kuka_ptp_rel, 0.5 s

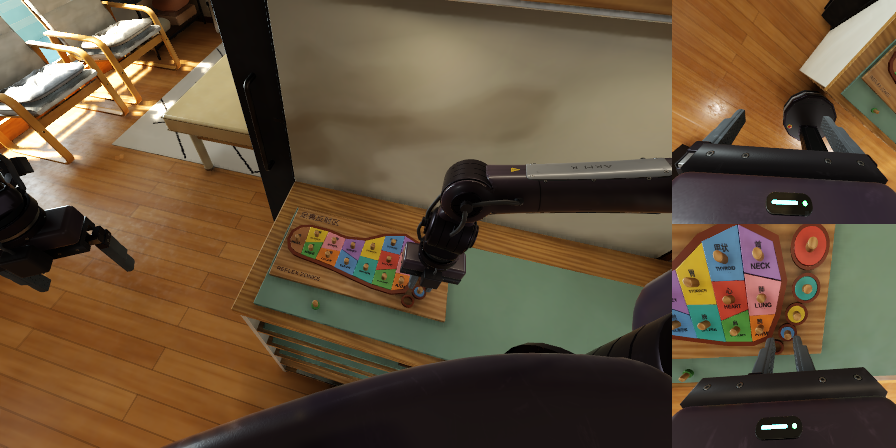R joints 86 70 -114 124 -68 -16 -8, 335 -276 68, 0 0 -100, -50 -86 0, 25. L joints 137 55 -136 115 -75 20 142, 435 287 256, 0 0 -100, 0 -100 0, 110. Torso joints 796. Base. Camera 124 -22 676, 56 -17 -81, -29 -96 0

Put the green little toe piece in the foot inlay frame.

R: PTP_REL {A1 1.64, A2 -23.14, A3 3.64, A4 -2.11, A5 -4.17, A6 3.46, A7 22.16}
L: PTP_REL {A1 0.04, A2 0.06, A3 0.01, A4 0.17, A5 -0.01, A6 -0.07, A7 0.11}
